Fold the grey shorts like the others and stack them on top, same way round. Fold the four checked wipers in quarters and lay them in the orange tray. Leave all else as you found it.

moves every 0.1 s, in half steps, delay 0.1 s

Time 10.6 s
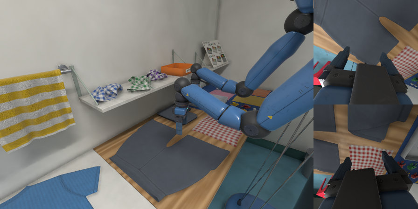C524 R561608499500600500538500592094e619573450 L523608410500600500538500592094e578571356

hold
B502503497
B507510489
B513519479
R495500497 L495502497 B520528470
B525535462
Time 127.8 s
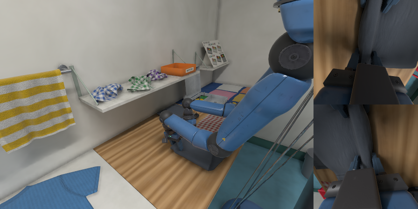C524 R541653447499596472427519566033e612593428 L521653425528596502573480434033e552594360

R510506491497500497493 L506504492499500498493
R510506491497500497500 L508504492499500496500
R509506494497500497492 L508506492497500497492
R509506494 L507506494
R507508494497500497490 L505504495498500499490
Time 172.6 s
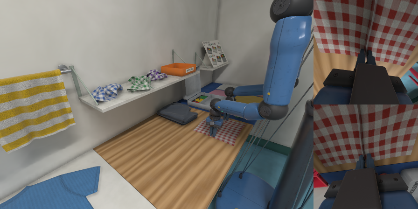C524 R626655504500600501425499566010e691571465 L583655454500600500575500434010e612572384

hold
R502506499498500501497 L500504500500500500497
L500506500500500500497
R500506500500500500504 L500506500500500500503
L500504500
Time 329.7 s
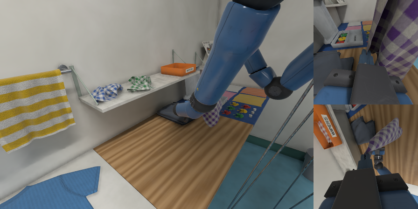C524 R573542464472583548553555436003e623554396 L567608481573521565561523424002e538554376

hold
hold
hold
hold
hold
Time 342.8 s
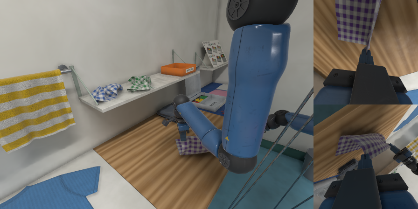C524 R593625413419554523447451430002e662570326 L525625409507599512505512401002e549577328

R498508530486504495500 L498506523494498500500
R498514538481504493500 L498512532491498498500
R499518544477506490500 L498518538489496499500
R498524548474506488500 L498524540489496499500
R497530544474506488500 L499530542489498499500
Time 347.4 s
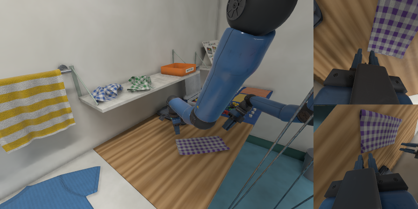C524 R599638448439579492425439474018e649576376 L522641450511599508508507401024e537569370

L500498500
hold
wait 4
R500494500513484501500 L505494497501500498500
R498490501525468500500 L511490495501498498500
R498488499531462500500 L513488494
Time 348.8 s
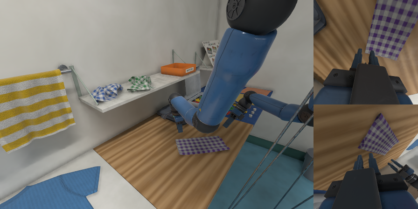C524 R598634449442581494452460422021e649576375 L527636448513599509510508401024e539571366

R498482501545434498500 L521482492501498498500
R498480501548432500500 L521480492501498498500
R500482500549428499500 L523478494503496495500
R500480500549424497500 L525478491
R498478501549422497500 L525478491501498498500
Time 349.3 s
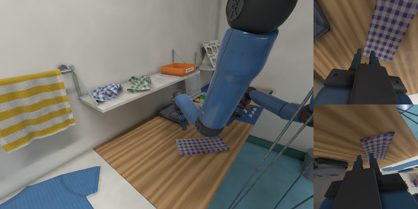C524 R598629449447585496512502401024e648577374 L533631446516598512514510401027e541572361

R498478501549422497503 L525478491501496498503
R498480501548420495500 L525478491501496496500
R498480501548418495505 L525476493503496495500
R498478501548416495500 L525476493
R500478500546416494500 L525478491501498498500
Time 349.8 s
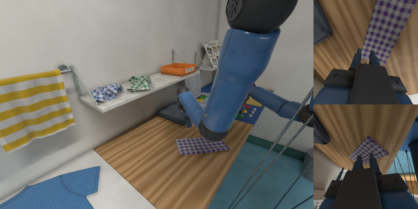C524 R597623449453588498575539447027e648577374 L540624444518597514517511402029e543574357

R500478500544416494500 L523478492503496495500
R498478501544418494500 L525478491
R498480501542418493500 L525478491501496498500
R498480501539418492500 L523478492501496496500
R498480501537420492503 L523478494501498496503
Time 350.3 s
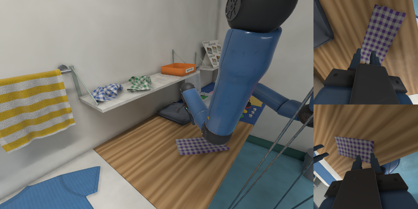C524 R597617449458591501585539535029e647576374 L547618442520597517521512403030e545575354

R498482501535424493500 L523480494501498498500
R498482501533426493500 L521480492501496498500
R500482500531428494504 L519480493501496498500
R500484500527432493500 L519482493501498498500
R500484500525436493500 L519484493501498498500
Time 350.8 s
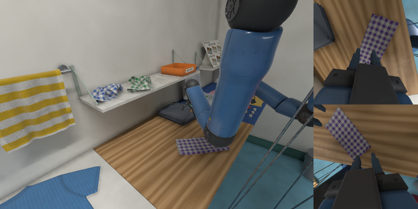C524 R597612449463593503538512592033e646576375 L553612440522596519524513404033e546575352

R498484501525442493500 L517486495501498498500
R498486501523446492500 L515486496501498498500
R500488500519452493500 L514486496501498498500
R500490500515458496500 L512488497501498498500
R500494500508476498500
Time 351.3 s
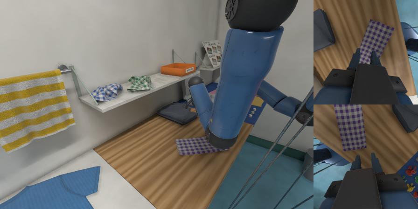C524 R597608449468595505484489598033e645576376 L557608439524595521526514405033e547576350

L501498498
hold
R500500500500500500500
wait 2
B500497504
B500493511
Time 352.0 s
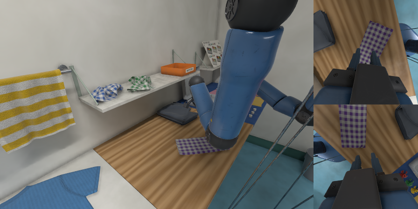C524 R597608450468595505473486595033e645576376 L558608438525595521527514405033e547576350

B499487518
B499482525
B499476533
B500472540
B500467546
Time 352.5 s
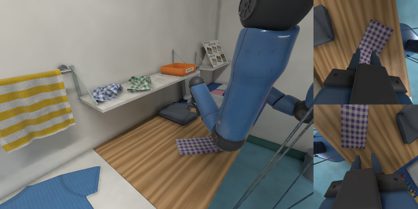C524 R594607450468595502464486592033e650576384 L557608436522595523536514408033e556576346

B500464551
B499460557
R500500500 B500456562
B500453567
B501450571
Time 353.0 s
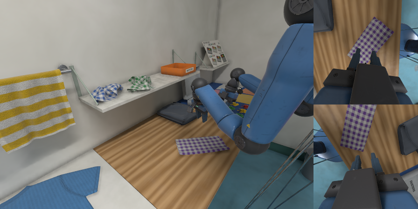C524 R589607452468595496447486584033e657576396 L555608430518595527553514416033e570576343

B501448574
B501446577
B501445579
B501444580
B501443581
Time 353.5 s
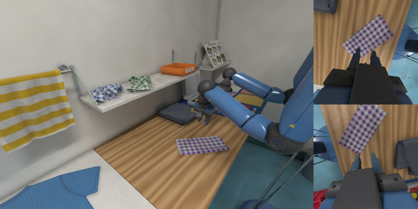C524 R581607453471595487425486565033e662576419 L555608422509595531575514435033e595576342

B501443581
B501443580
B501445579
B501446577
B501448574
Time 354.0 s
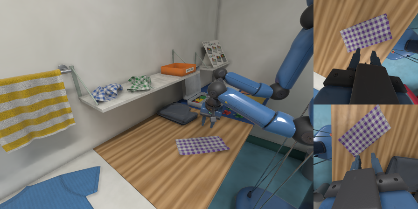C524 R573607451476595478409486538033e660576443 L558607414499595532591514462033e620576350

B500450570
B500454566
B500457562
B500460557
B500464551
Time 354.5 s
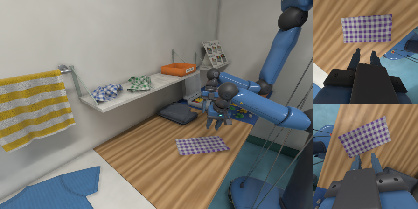C524 R567607447483595473402486513033e653576463 L562607408490595531598514488033e639576363

B500468545
B499473539
B499478532
B499483525
B499487518
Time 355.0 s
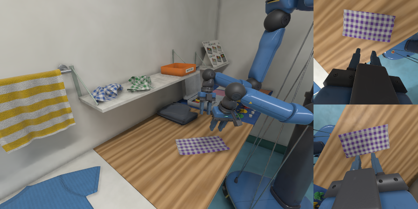C524 R563608444488595470401486496033e645576474 L565608404485595529599514504033e649576373

B499493510
hold
L499500498
hold
hold
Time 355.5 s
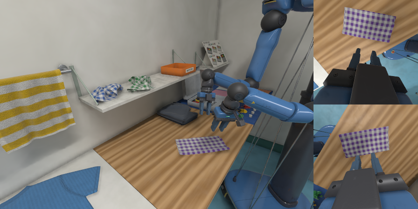C524 R563608444489595470401486493033e644576477 L566608404484595528599514508033e651576375

hold
hold
R501502502 L501500502
R500508500e500510500 L500510500e500510500
R499522498e500524500 L499524498e500524500
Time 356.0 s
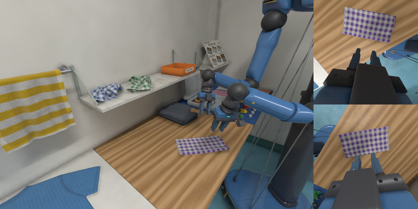C524 R563608444489595470401486493033e644576477 L566608404484595528599514508033e651576375

R499534498e500536500 L499536498e500536500
R500546500e502540499 L500544500e502540499
R500552500e504540501 L501550502e504542499
R500546500e502540499 L501546502e502540499
R500538500e500540500 L502538499e500540500
